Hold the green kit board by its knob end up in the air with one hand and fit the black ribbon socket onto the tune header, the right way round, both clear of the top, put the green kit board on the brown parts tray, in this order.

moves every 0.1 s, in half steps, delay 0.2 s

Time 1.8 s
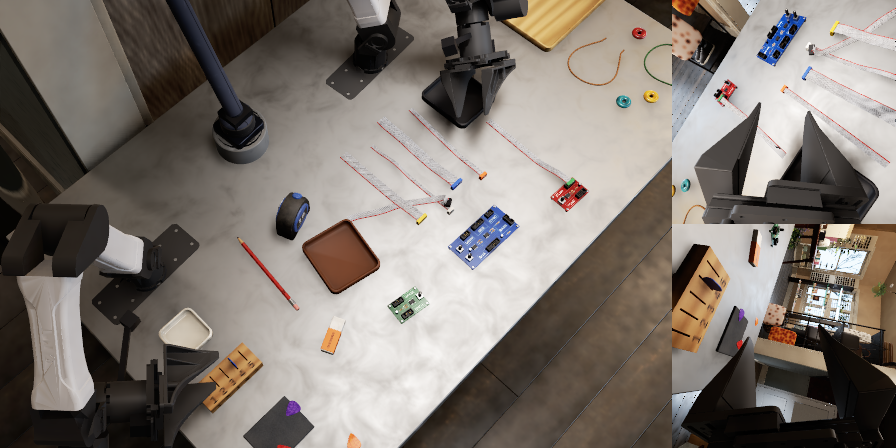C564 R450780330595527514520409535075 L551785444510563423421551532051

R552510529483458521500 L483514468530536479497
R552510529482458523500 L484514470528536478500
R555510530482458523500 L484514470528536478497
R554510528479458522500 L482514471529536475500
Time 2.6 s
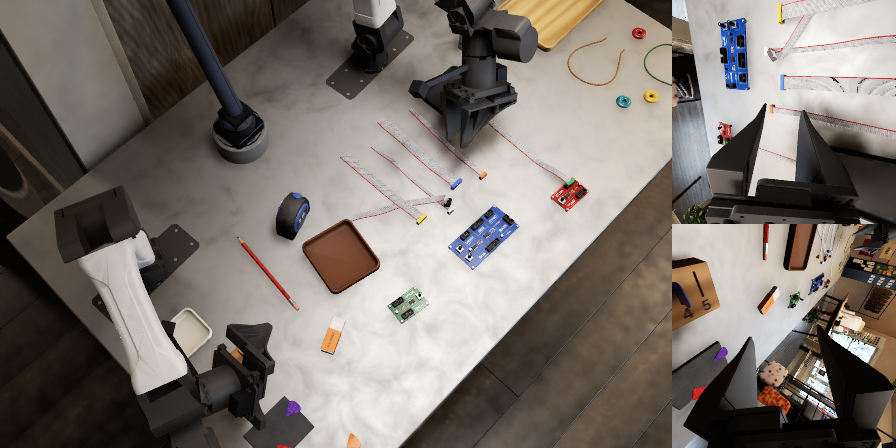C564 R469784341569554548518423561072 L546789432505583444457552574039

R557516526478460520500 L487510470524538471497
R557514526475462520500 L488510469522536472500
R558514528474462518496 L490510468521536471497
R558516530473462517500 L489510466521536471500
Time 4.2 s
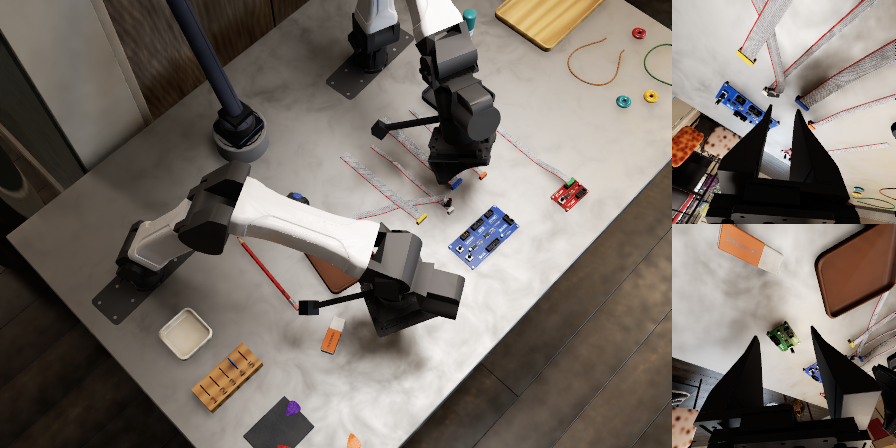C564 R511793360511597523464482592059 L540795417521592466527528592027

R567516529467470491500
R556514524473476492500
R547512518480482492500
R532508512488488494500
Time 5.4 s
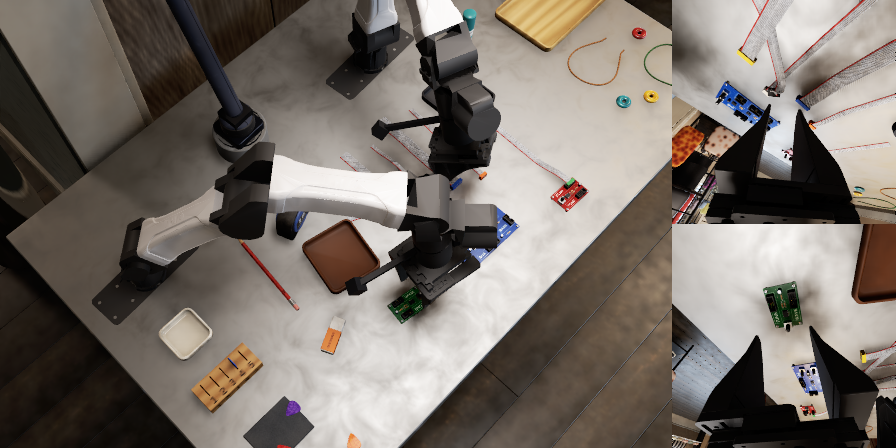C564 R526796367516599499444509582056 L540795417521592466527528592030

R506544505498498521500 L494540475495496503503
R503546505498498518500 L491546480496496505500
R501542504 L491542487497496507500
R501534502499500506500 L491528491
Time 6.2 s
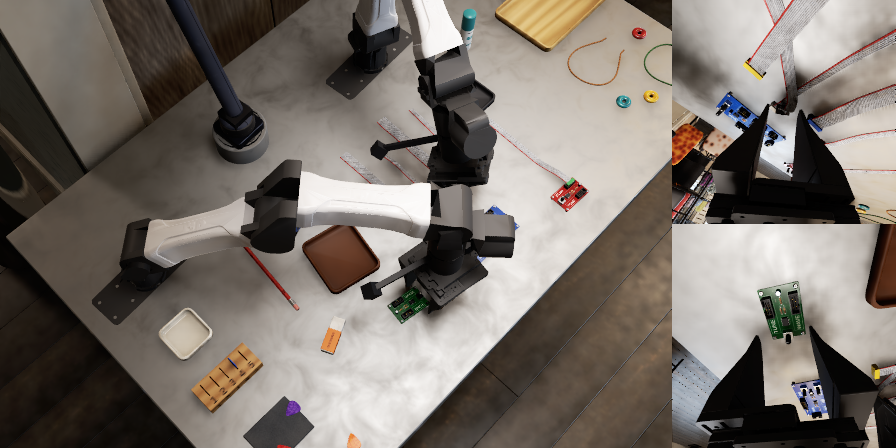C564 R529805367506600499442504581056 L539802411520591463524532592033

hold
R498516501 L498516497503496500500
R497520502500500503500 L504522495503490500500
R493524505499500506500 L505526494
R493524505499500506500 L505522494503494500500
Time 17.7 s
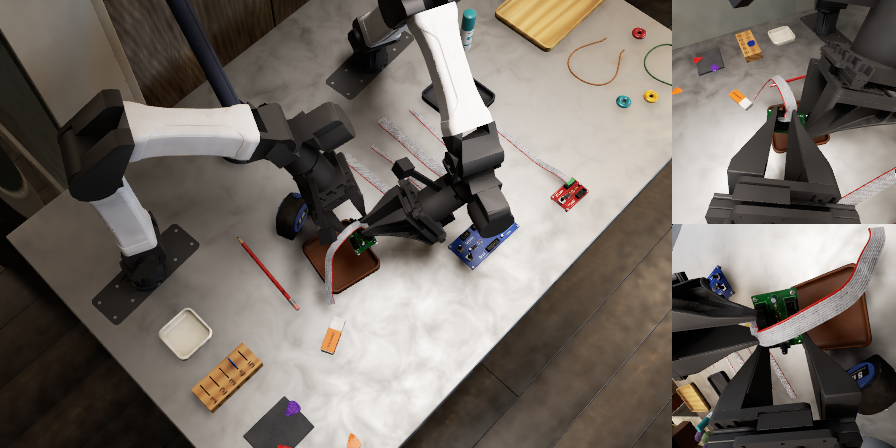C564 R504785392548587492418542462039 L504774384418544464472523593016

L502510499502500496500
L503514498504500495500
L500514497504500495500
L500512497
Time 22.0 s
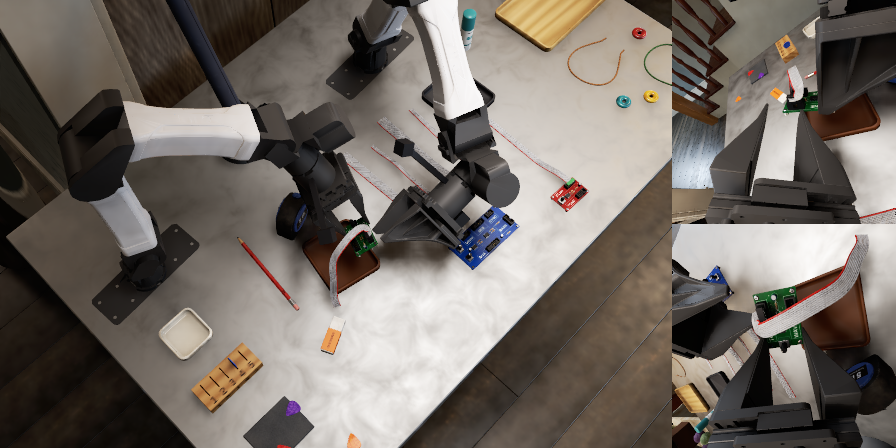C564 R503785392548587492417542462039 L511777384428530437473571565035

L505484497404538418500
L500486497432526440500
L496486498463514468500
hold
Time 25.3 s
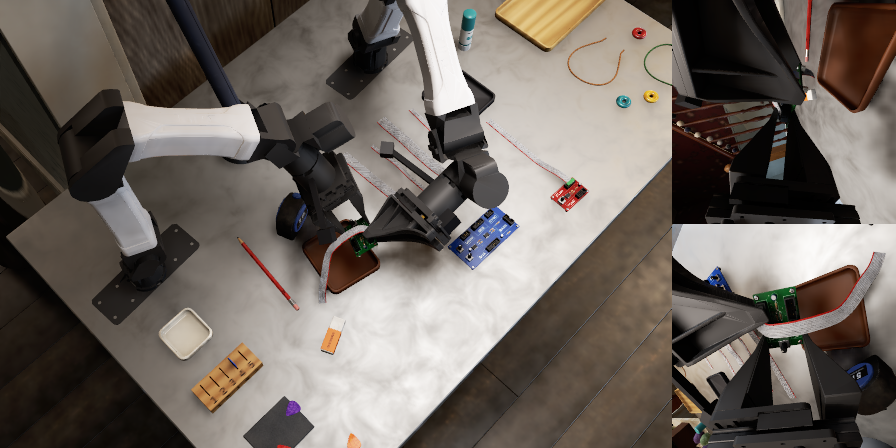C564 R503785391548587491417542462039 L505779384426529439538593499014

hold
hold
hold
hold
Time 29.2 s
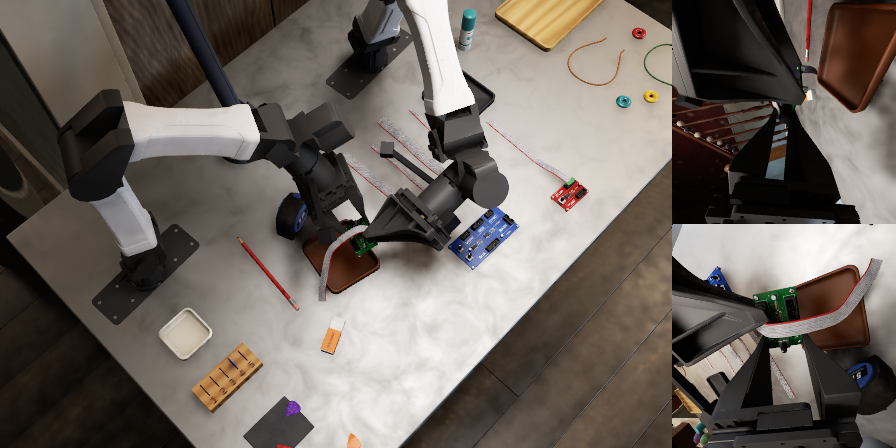C564 R503785391548587491417542462039 L505779384426529439538593499025

L501506504
L506504508
L519498513
L539488521
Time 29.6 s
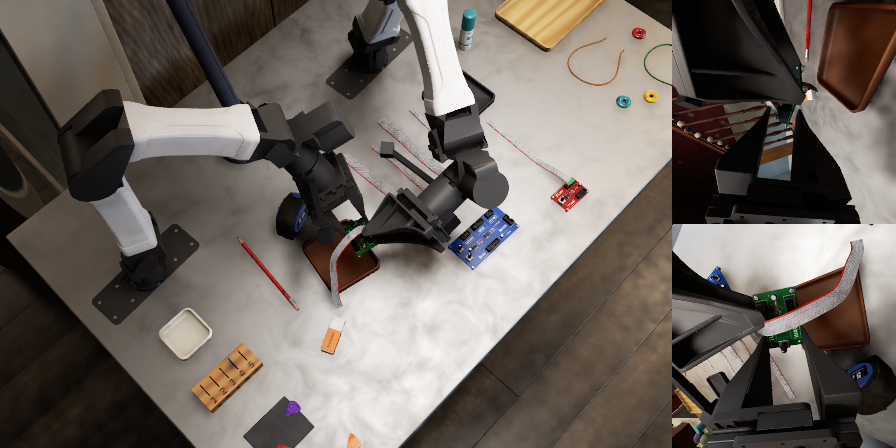C564 R503785391548587491417542462039 L506779384426529439538592498029

R503494500502504499500 L567478526500496500504
R502492499502512503500 L590476527498488501500
R500492500504520509500 L608476529498478501508
R499490498505528514500 L621476530497472502500
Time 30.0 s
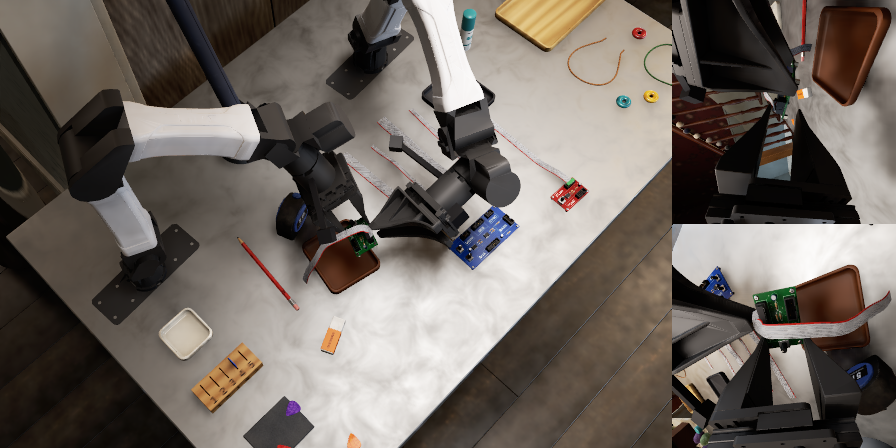C564 R503785391548587491417542463039 L511779387426530440538592499033

R496492498507534517500 L629474532496466501507
R493494497507538520500 L633472529494464499500
R493494497507538520500 L619472527493468497500
R493494500507538520500 L594472522494474499500
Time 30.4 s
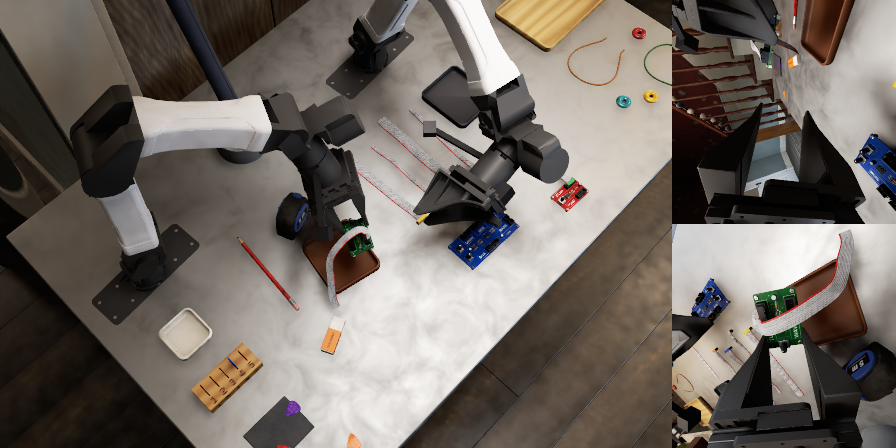C564 R503784391540591488410536477039 L531778392436530429537593507048

R492496499508540521500 L565474516496484498500
R492496496509540520500 L535478508496492498500
R492496496509540520500 L517480503496496498503
R492496496509540523500 L507484500
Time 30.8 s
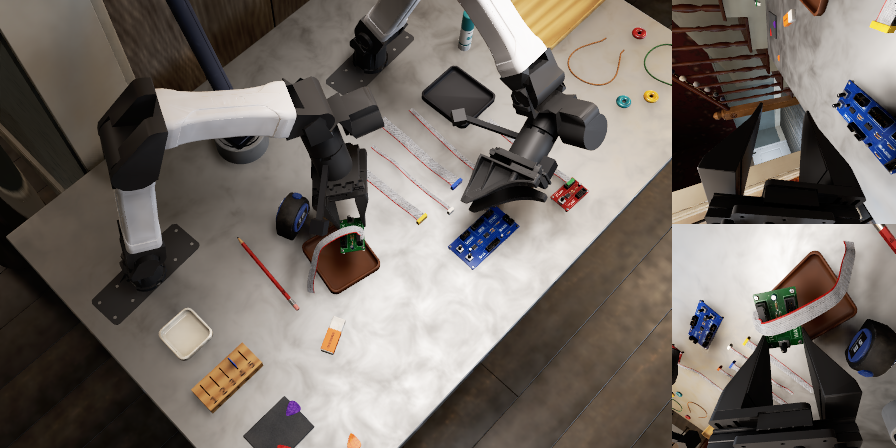C564 R501783391526595485403526499039 L548776396449530420536593512048

R493498497509540523500
R492500496508540521500
R491510497508538519500
R493524497507534517500
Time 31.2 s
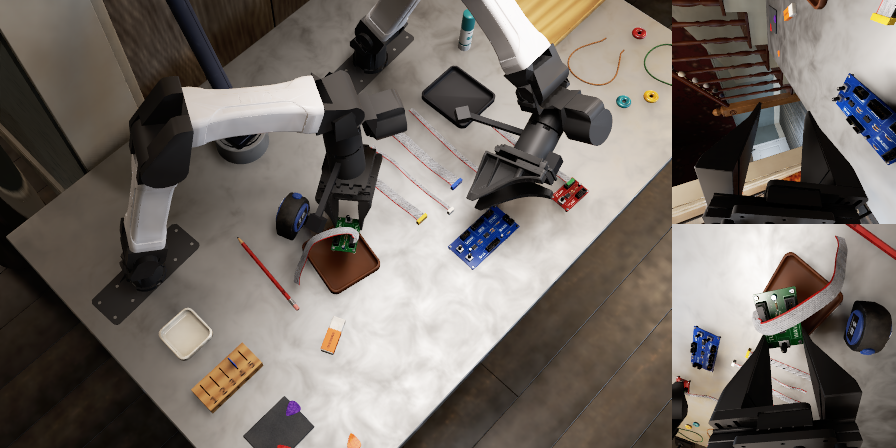C564 R500782390510598486403513522039 L549776397450530419535593513051

R494546499505528514500 L503486498
R497564500502524510500
R499574498502520506500
R495578496501516504500
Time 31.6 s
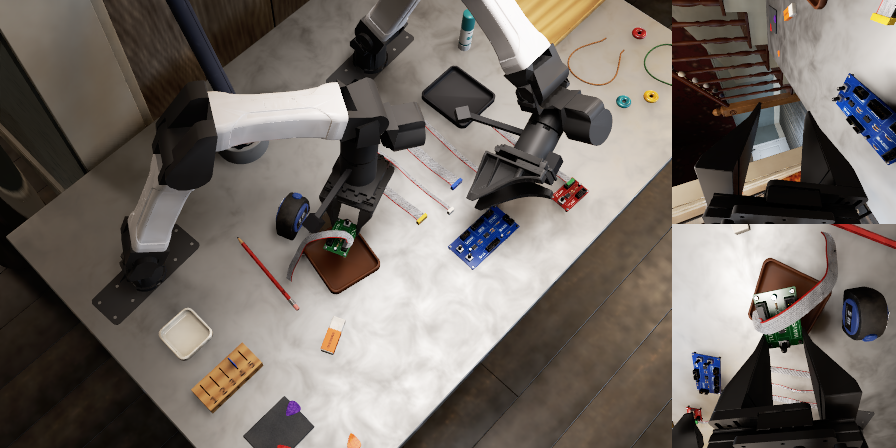C564 R498786390498599489409503541039 L549776396450530419535593513051

R494572495499514506500
R493556497
R496540498501508504500
hold
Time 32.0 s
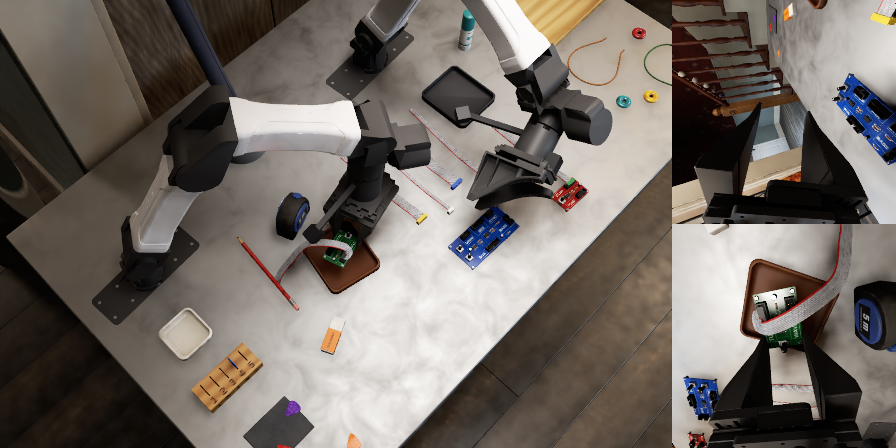C564 R498797390495599490413501549039 L549776396450530419535593513051

R496514498
hold
hold
R496516498500504503500
R496522498500506503500
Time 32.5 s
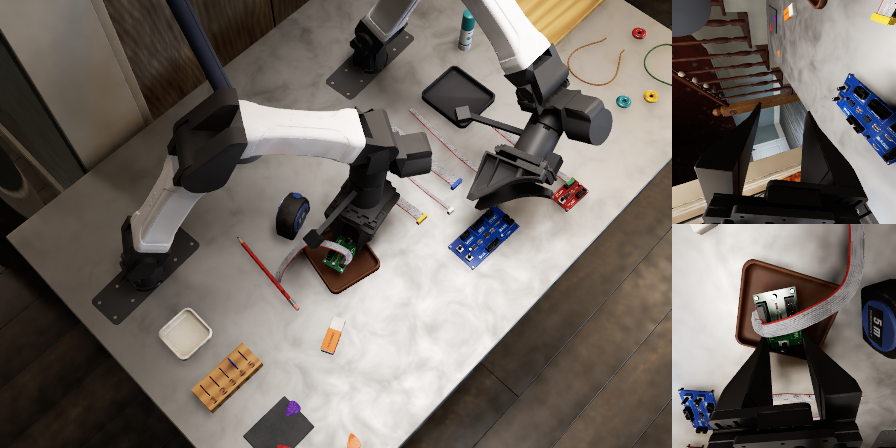C564 R498800390494599490414500551039 L550776396450530419535593513051

R496528498501510502500
R495532496501512502500
R495534496501514502500
R495532496501512502500
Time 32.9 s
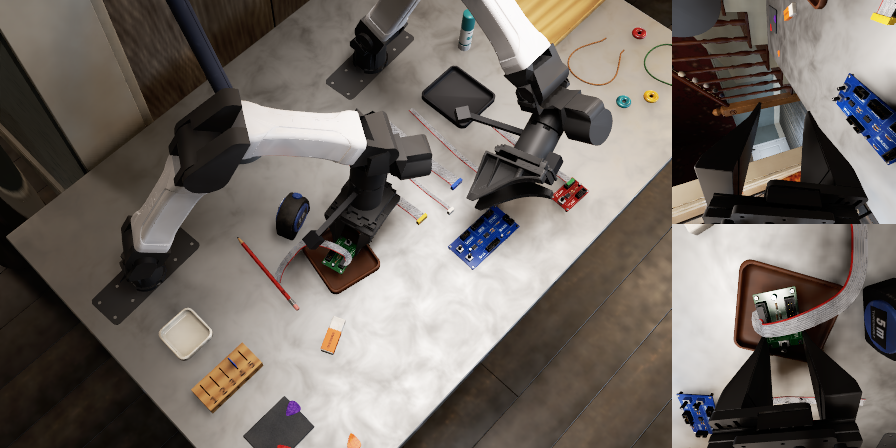C564 R498802390494599490415500553039 L549776396450530419535593513051

R496528498501510502500
R496522498501508502500
hold
hold
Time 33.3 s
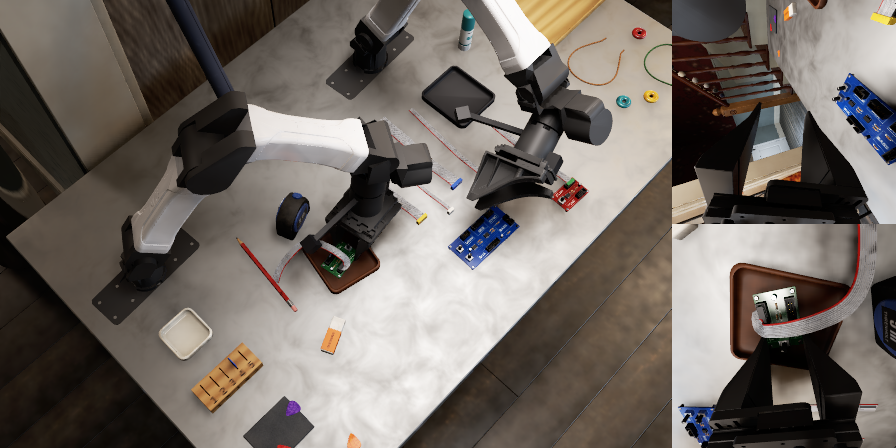C564 R498806390494599491419501558039 L549776396450530419535593513051

R495514496
hold
hold
hold
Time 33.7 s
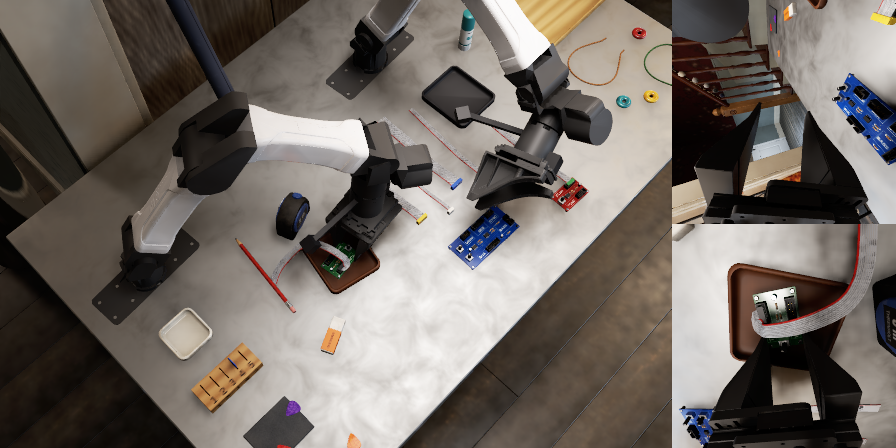C564 R498807390495599491419501559039 L550776396450530419535593513051

hold
hold
hold
hold
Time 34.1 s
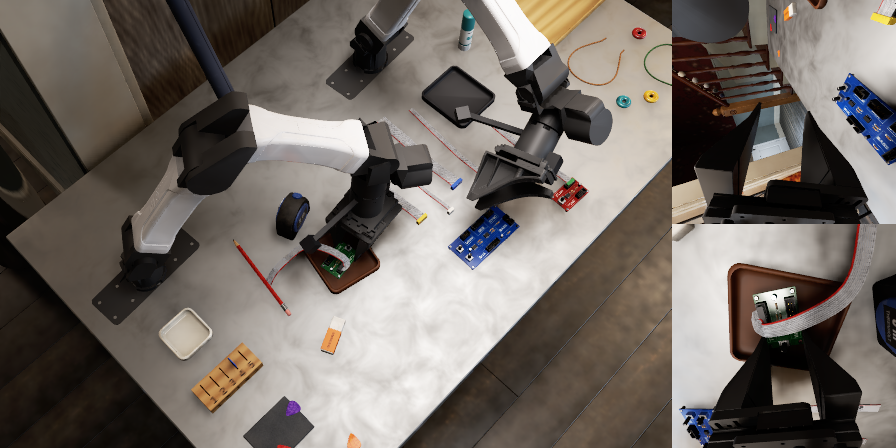C564 R498807390495599491419501559039 L550776396450530419535593513051

hold
hold
hold
hold
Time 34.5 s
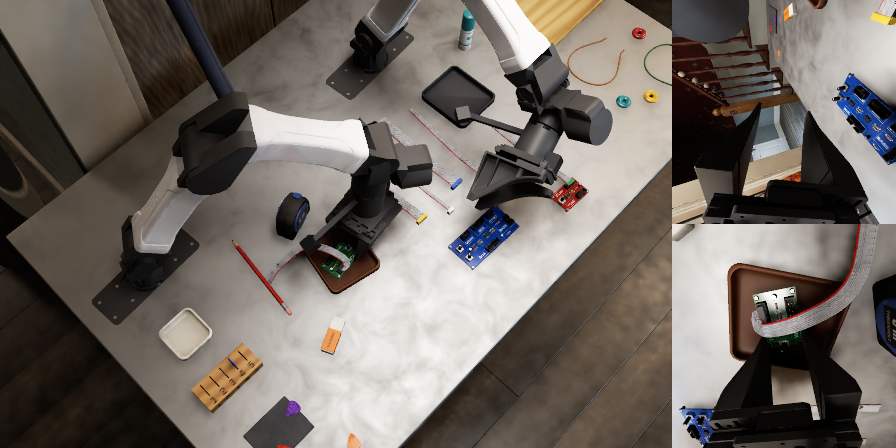C564 R498807390495599491419501559039 L550776396450530419535593513051

hold
hold
R496514498501504504510
hold
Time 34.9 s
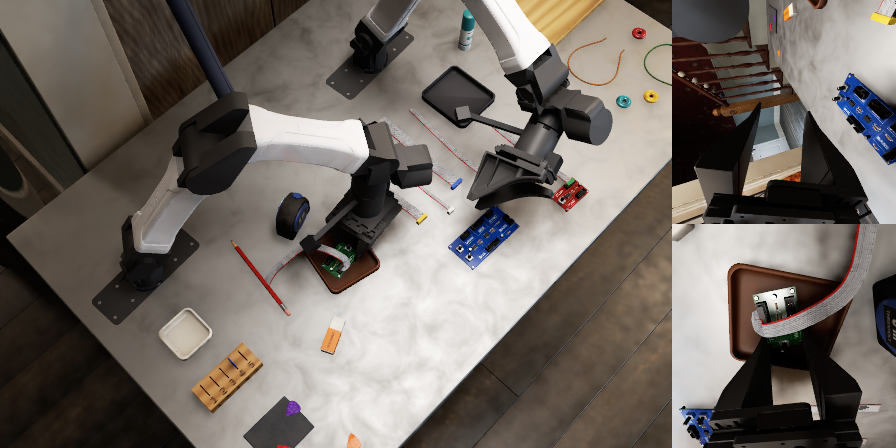C564 R498807390495599491419501559039 L550776396450530419535593513051

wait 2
R499512498501502502500
R499508498
R499500498501502502504
R502484499500502500500
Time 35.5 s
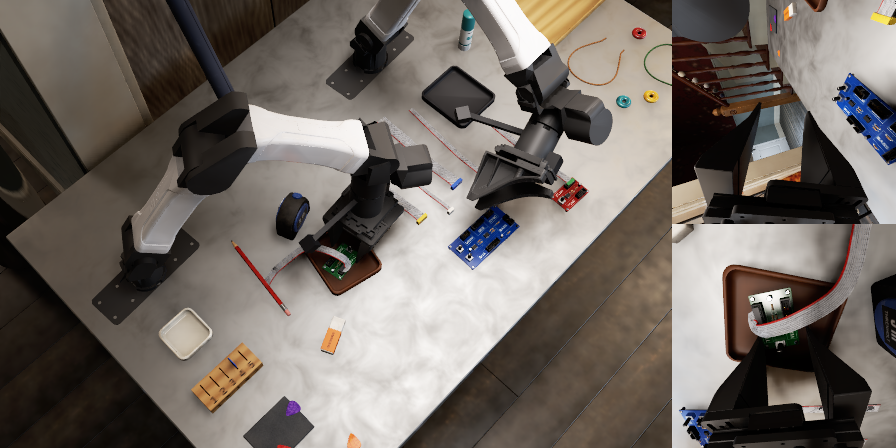C564 R498806390494599491420501560049 L550776396450530419535593513051

R504462499502502499508
R508436501502500496500
R511418505503500493507
R509406506
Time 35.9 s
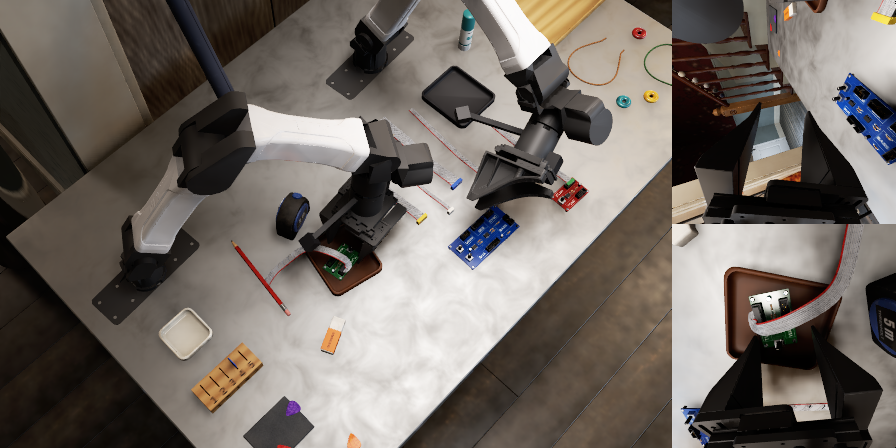C564 R498804389493599491420500560060 L550776396450530419535593513051

R506408505503500493503
R503424505
R501446504
R501466504
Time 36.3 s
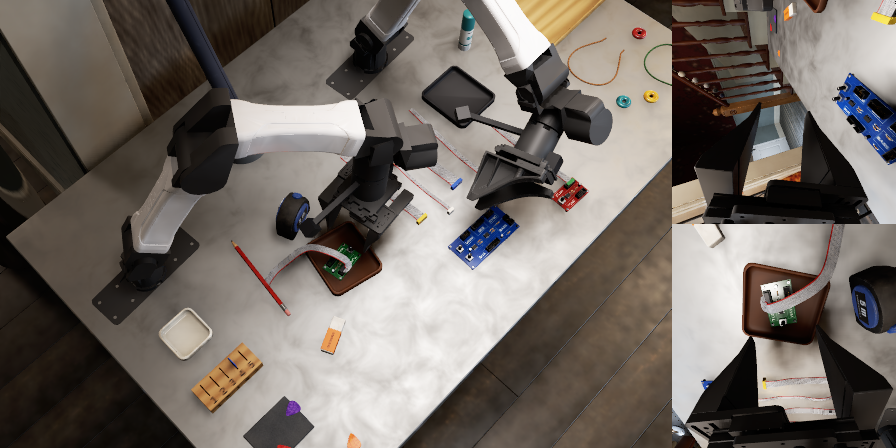C564 R499791390495599491419501559070 L550776396450530419535593513051

hold
hold
hold
hold
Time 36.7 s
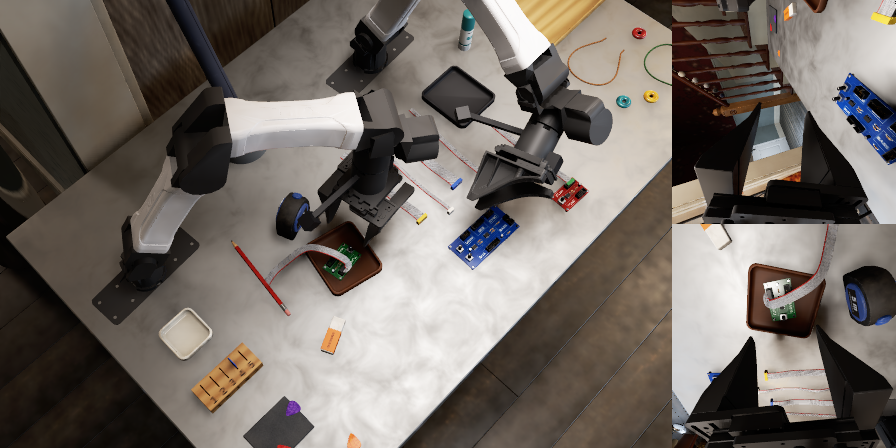C564 R499787390495599491419501559070 L550776396450530419535593513051

hold
hold
hold
hold
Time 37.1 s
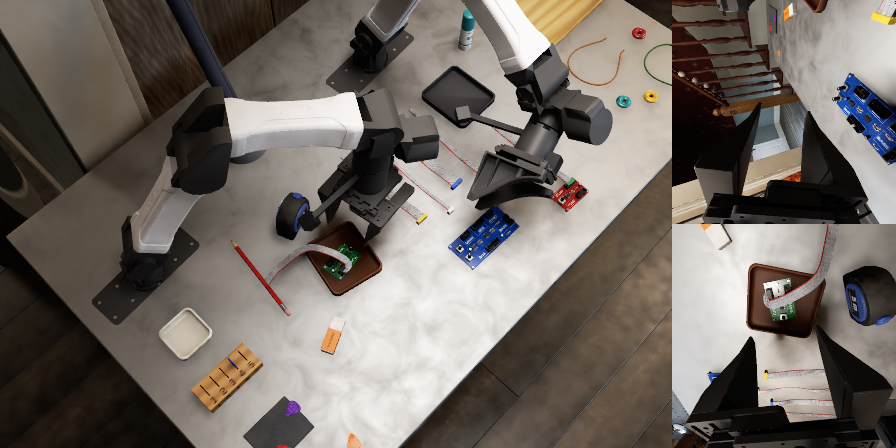C564 R499787390495599491419501559070 L550776396450530419535593513051

hold
hold
hold
hold
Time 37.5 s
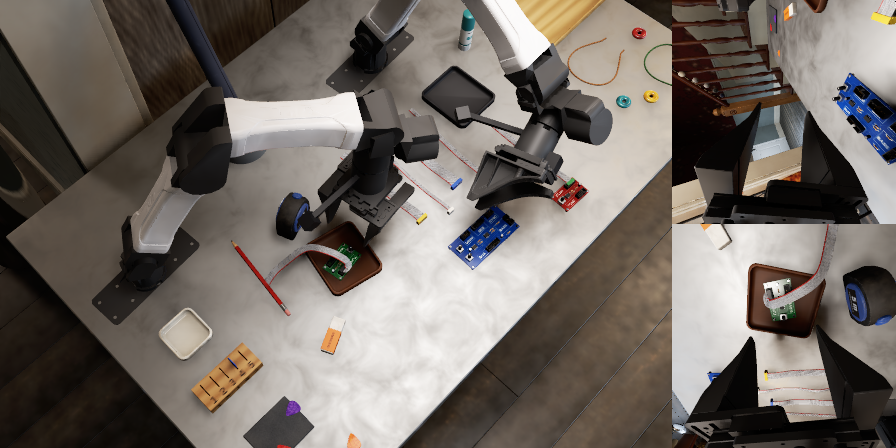C564 R499787390495599491419501559070 L550776396450530419535593513051

done
